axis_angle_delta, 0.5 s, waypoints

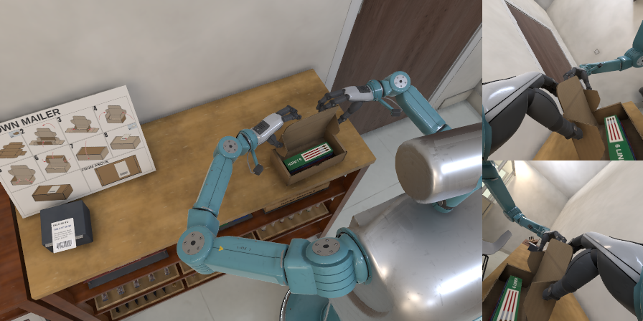R 512 -63 976, -2 74 -68, 22 66 71, 86, tips 14 -5 124, 21 97 125, 4 97 125. L 511 85 977, 5 -72 -69, -35 64 -69, 86, tips 14 4 125, 21 -97 125, 4 -96 125. Base. Camera -40 516 1964, 45 -23 -87, -40 -91 3

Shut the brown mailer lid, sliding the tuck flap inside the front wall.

right position: -4.0 -0.4 -2.0; rotation: 0.14 -0.71 0.69 17.8; gripper: 8.3; thumb: 0.2 0.4 0.0; index: 0.0 0.0 0.0; middle: 0.0 0.0 0.0
left position: -4.0 -0.4 -2.0; rotation: -0.13 -0.75 -0.65 17.3; gripper: 8.3; thumb: 0.2 -0.3 0.1; index: 0.0 0.1 0.0; middle: 0.0 0.0 -0.1
base: 0.0 0.0 0.0
